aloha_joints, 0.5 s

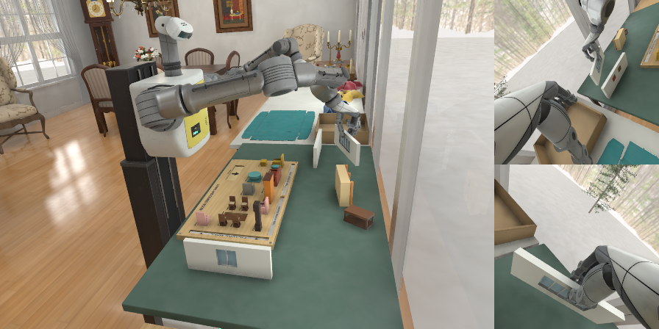R joints 105 11 -93 58 -100 55 -119, 676 217 124, 1 0 -100, 95 30 1, 8, tips 16 36 135, 27 59 136, 7 60 135, -11 43 64. L joints -6 81 34 115 99 -83 -7, 474 541 235, 0 0 -100, -87 50 0, 104, tips 9 10 133, 25 -112 135, 6 -113 135, -11 -113 131. Torso joints 638. Base. Camera 645 -1125 596, -26 87 -41, 96 25 -8
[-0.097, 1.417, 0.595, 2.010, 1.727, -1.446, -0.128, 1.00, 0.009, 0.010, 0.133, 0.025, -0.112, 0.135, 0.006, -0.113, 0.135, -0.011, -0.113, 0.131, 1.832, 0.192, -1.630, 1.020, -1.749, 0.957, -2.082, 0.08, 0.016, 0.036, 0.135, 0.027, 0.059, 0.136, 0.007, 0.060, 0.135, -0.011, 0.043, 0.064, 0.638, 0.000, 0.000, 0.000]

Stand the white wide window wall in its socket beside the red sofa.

[-0.097, 1.417, 0.593, 2.009, 1.727, -1.445, -0.129, 1.00, 0.009, 0.010, 0.133, 0.025, -0.112, 0.135, 0.007, -0.113, 0.135, -0.011, -0.113, 0.131, 2.005, 0.472, -1.626, 1.529, -1.752, 1.124, -1.740, 0.00, 0.020, 0.066, 0.122, 0.022, 0.043, 0.130, 0.006, 0.047, 0.128, -0.011, 0.046, 0.061, 0.638, 0.000, 0.000, 0.001]
